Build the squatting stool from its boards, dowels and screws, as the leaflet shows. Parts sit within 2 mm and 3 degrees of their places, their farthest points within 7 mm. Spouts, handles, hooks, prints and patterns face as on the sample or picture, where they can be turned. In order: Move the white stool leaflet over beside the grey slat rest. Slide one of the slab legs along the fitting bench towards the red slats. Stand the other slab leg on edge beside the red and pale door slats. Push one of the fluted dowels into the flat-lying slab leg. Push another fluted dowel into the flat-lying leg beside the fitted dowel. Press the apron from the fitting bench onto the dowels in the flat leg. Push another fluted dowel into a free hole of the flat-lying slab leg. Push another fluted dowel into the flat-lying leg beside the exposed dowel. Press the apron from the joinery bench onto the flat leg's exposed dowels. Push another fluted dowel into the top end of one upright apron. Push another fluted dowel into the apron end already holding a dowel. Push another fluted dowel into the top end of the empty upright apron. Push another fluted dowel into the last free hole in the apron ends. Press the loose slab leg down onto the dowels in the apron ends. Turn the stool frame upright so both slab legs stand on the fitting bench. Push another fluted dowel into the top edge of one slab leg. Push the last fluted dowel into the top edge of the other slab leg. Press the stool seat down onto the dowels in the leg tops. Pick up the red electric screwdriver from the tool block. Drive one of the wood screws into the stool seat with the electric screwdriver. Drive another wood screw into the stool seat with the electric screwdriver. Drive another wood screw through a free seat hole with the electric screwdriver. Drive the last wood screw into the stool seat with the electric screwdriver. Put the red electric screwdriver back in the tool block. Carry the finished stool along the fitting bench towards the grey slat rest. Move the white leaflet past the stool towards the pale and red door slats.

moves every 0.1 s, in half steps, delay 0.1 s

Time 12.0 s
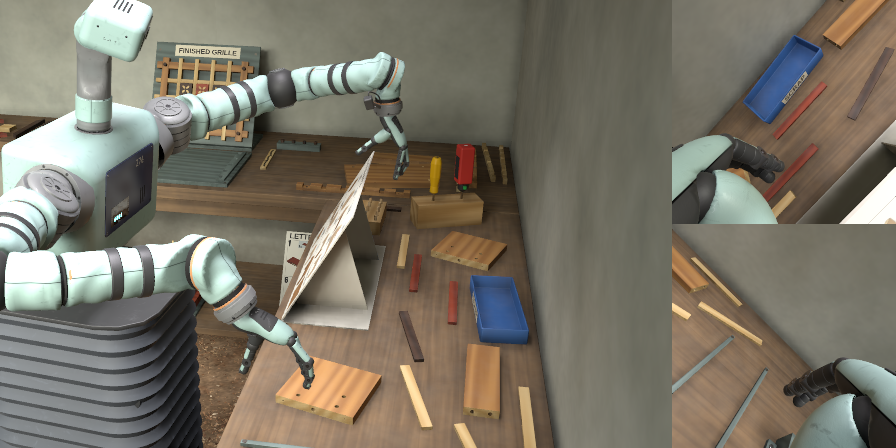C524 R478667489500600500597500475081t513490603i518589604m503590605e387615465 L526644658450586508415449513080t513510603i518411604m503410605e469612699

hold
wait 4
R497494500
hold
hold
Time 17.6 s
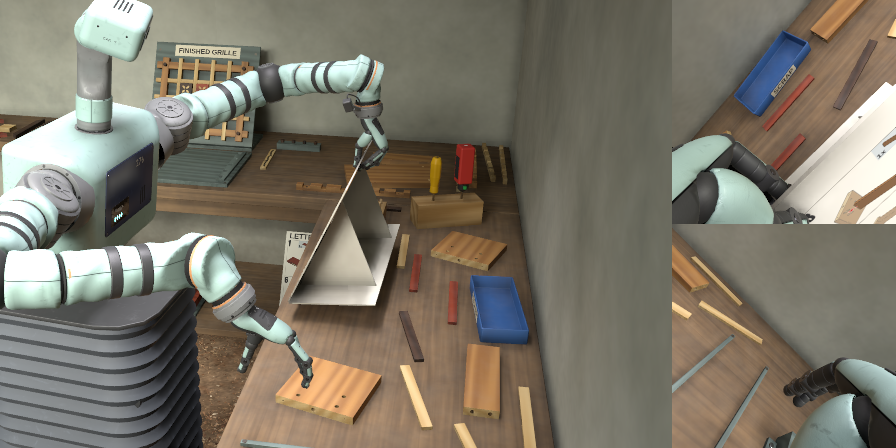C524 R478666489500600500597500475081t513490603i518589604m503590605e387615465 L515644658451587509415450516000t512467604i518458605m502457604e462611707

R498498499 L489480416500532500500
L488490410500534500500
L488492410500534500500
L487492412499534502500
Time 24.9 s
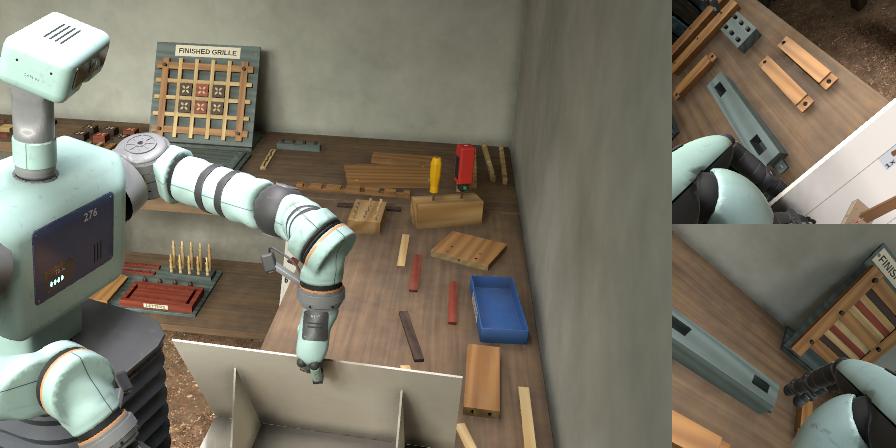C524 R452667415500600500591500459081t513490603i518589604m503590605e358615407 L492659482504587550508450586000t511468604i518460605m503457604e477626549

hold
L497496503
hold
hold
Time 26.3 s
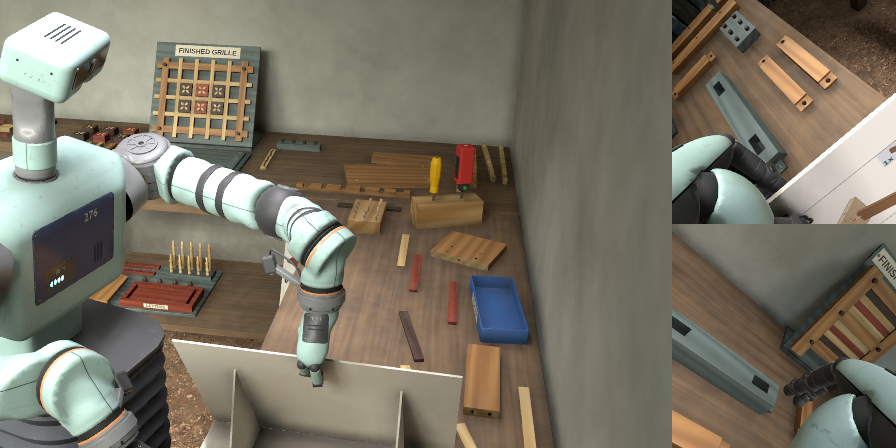C524 R452666415500600500591500459081t513490603i518589604m503590605e358615407 L492660483504587550508450586002t511471604i518457605m503455604e477627550

Lt502515499i500483500m500485500
Lt501512500i500484500m501486500
Lt501506500m501491500
hold
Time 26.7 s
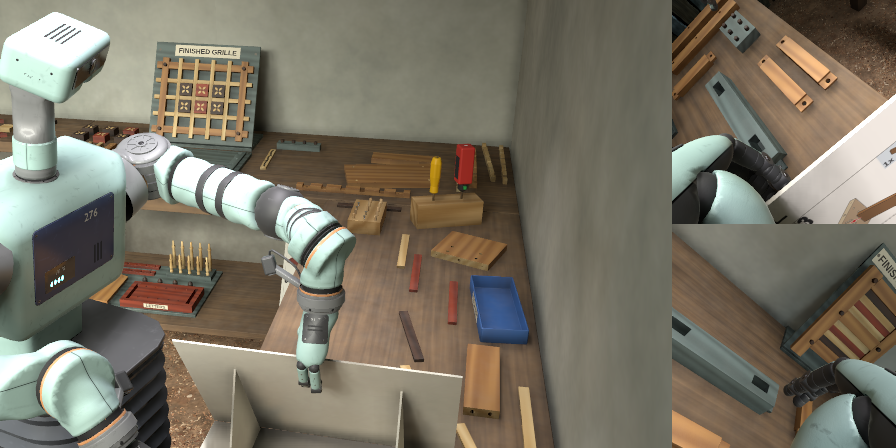C524 R451666415500600500591500459081t513490603i518589604m503590605e358615407 L492660482504587550508450586029t513483604i518441605m503441605e477627550

hold
hold
hold
L498488499
L498474490
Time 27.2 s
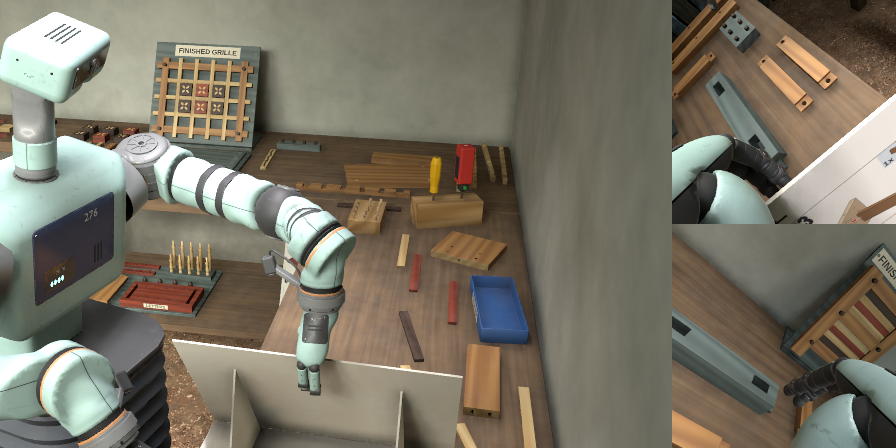C524 R452666415500600500591500459081t513490603i518589604m503590605e358615407 L492660482504587550508450586035t513484604i518437605m504437605e477627550

L496456480
L494440471
L494446473
L495462485
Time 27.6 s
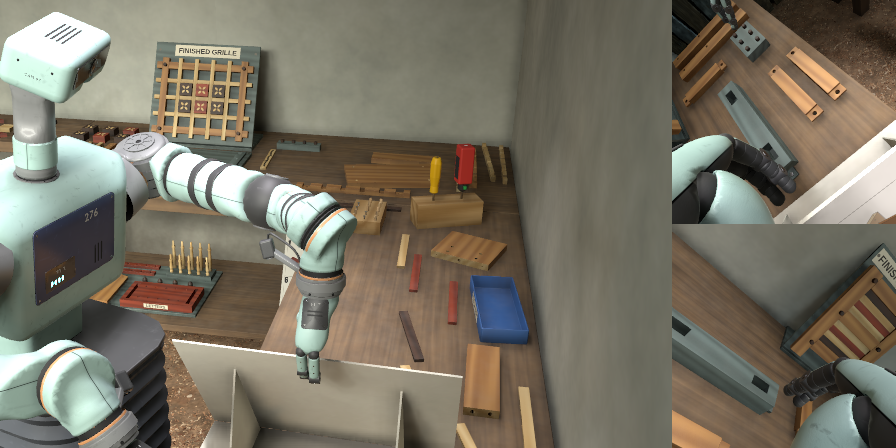C524 R451666415500600500591500459081t513490603i518589604m503590605e358615407 L491650477504587550508450586035t513484604i518437605m504437605e473620543

L497478495
hold
L499496504
hold
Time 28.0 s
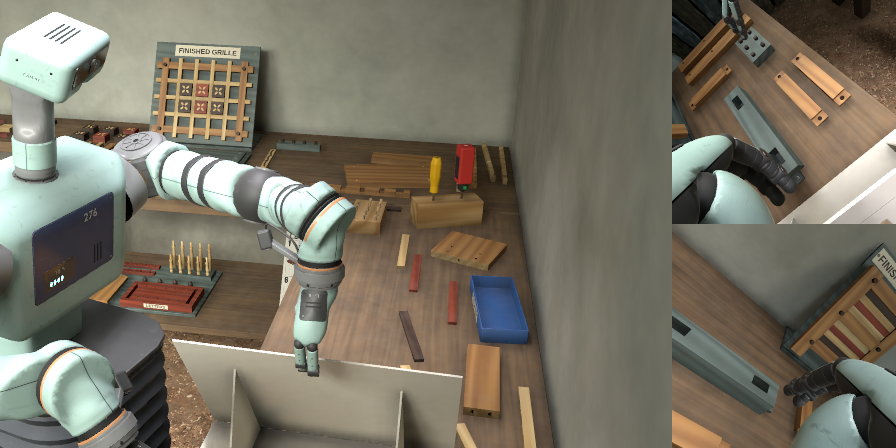C524 R452666415500600500591500459081t513490603i518589604m503590605e358615407 L491647475504587550508450586035t513484604i518437605m504437605e470615539

hold
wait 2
L498498506
hold
hold
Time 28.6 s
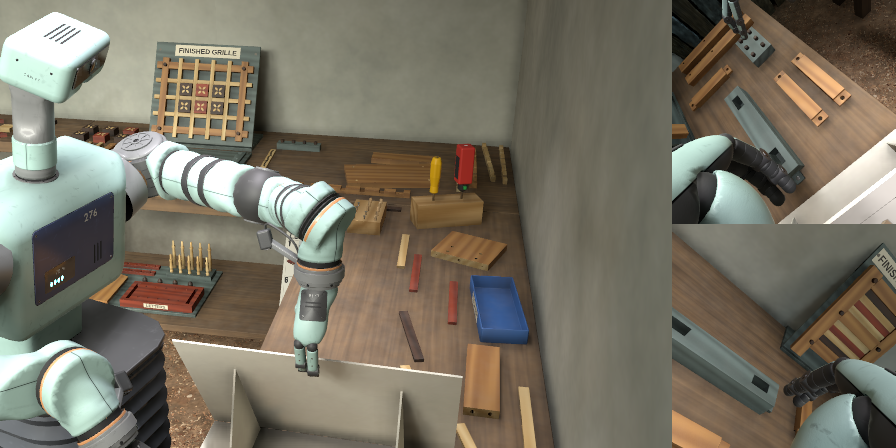C524 R451666415500600500591500459081t513490603i518589604m503590605e358615407 L491647475504587550508450586035t513484604i518437605m504437605e470615539

hold
L498484506t500504500i500496500m500495500
L498470509497500500500t500510500i500490500m500490500
L500456527494502500500t500515500i500485500m500485500
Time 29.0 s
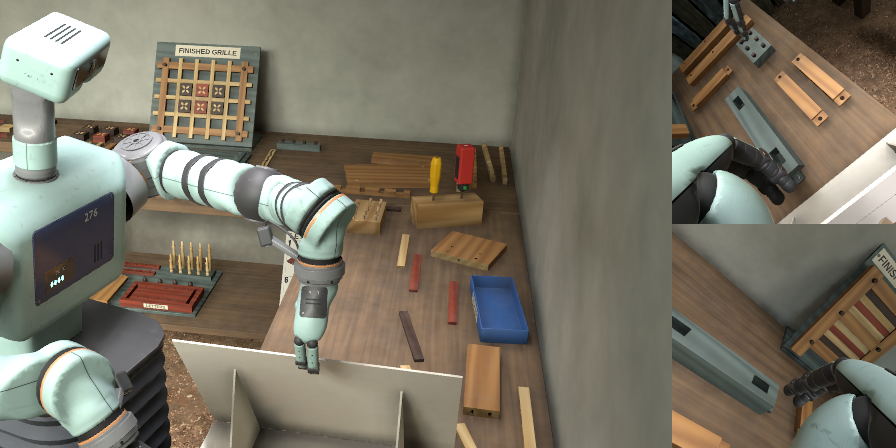C524 R452666415500600500591500459081t513490603i518589604m503590605e358615407 L491645475504587549508450586039t513486604i518435605m503435605e470615539

L503448551493502502500t500518500i500483500m500483500
L510462577487502502500t500518499i500483499m500482500
L512484598485502502500
L512498608483504504500
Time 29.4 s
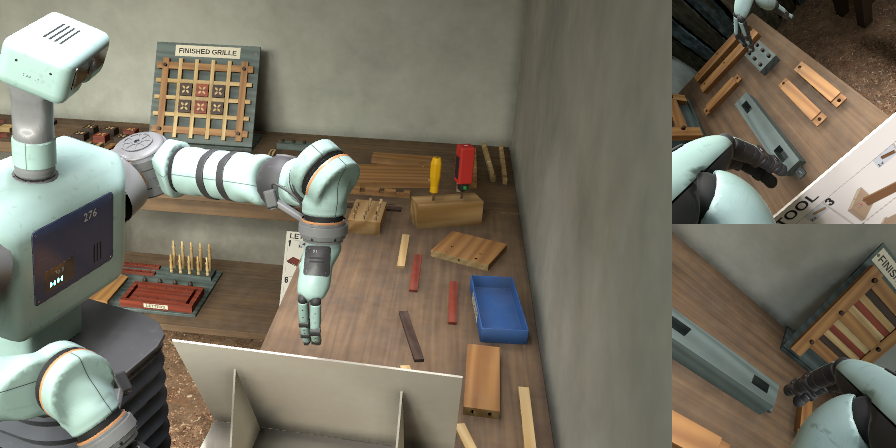C524 R451666415500600500591500459081t513490603i518589604m503590605e358615407 L493637487505591542510458590080t513507604i518413605m503414605e478614552

L510506607483504504500
L508522600486502504500e524556603
L509540593488502505500
L510558580489502504500
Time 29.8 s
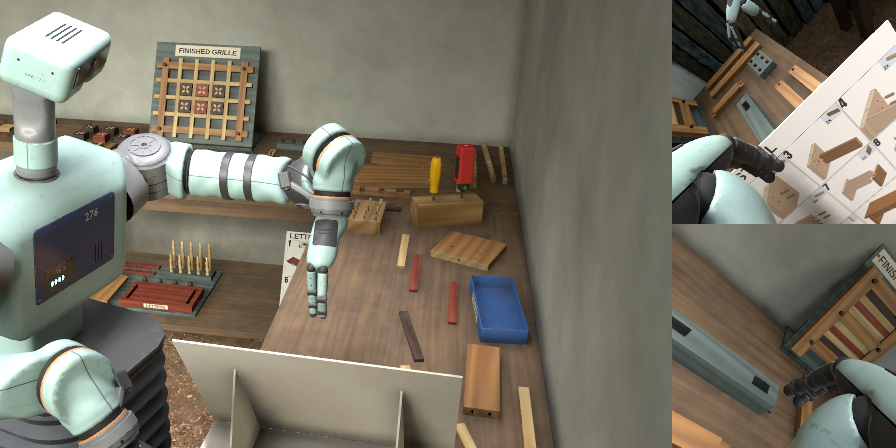C524 R451666415500600500591500459081t513490603i518589604m503590605e358615407 L495641509504595530513469594080t513510603i518411604m503410605e487624578

L507574568490502502500
L505584555492502503500
L504588544493502502500e475586544
L503590540494502500500e468588536
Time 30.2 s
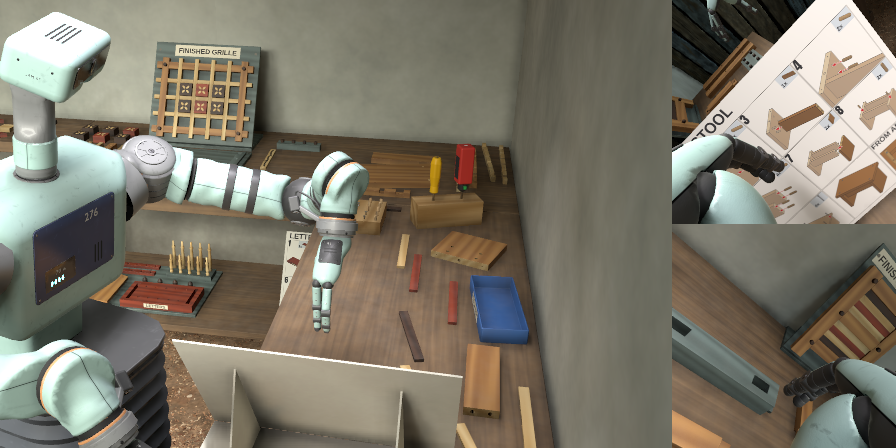C524 R452666415500600500591500459081t513490603i518589604m503590605e358615407 L497658522503597522515477596080t513510603i518411604m503410605e486641595

L504592538496502502500e463582534
L504592538496502502500e458576533
L501592538494500500500e452574530
L501590538494500500500e449570528
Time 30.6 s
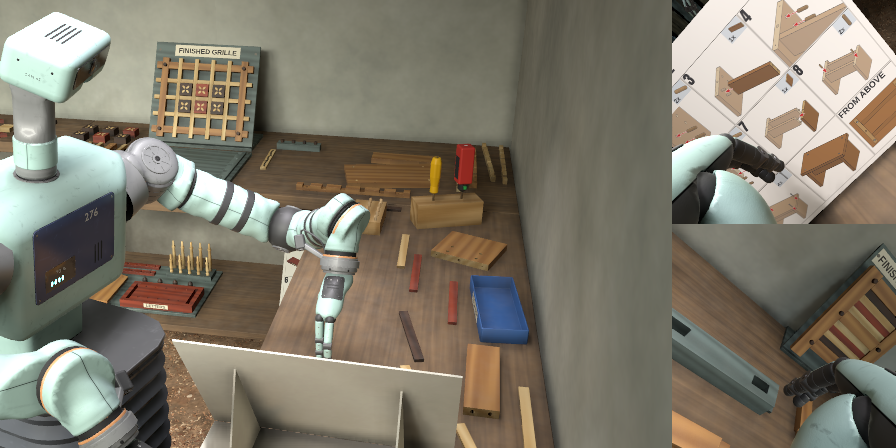C524 R452666415500600500591500459081t513490603i518589604m503590605e358615407 L498679530502598518516482597080t513510603i518411604m503410605e477660604

L503588537494502500500e448562523
L502584534494502500500e450554518
L501574530e455546512
L502552523498500499500
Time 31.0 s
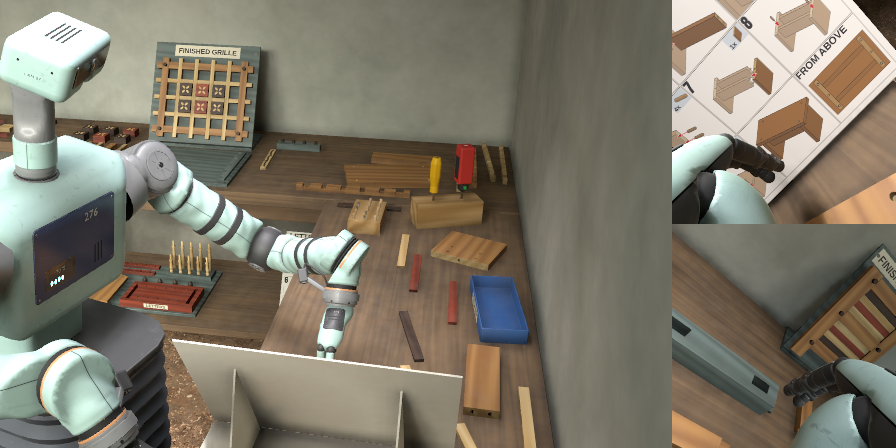C524 R452666415500600500591500459081t513490603i518589604m503590605e358615407 L498699538501599514517486598080t513510603i518411604m503410605e465674610

L501528514498500499500
L499512507
hold
hold
